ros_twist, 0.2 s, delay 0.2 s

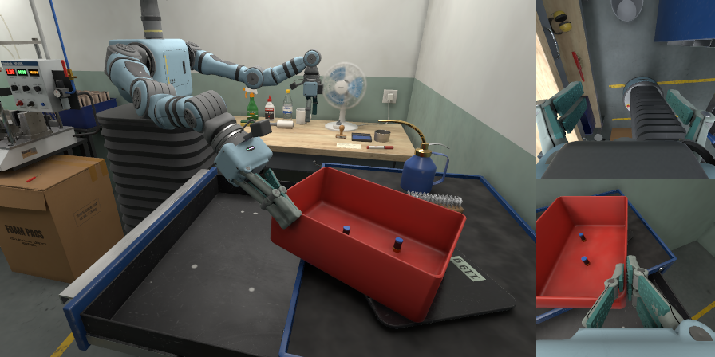R 617 -614 1077, 72 -31 -62, -41 -91 -2, 4. L 552 212 1034, 0 0 -100, 0 -100 0, 120. Camera 689 -1040 1339, -22 88 -42, 97 24 -1

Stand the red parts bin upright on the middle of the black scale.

right_twist: {linear: {x: 0.014, y: -0.017, z: -0.039}, angular: {x: -0.08, y: -0.16, z: -0.10}}
right_gripper: {position: 0.000}
left_twist: {linear: {x: 0.000, y: 0.000, z: 0.000}, angular: {x: 0.00, y: 0.00, z: 0.00}}
left_gripper: {position: 0.120}
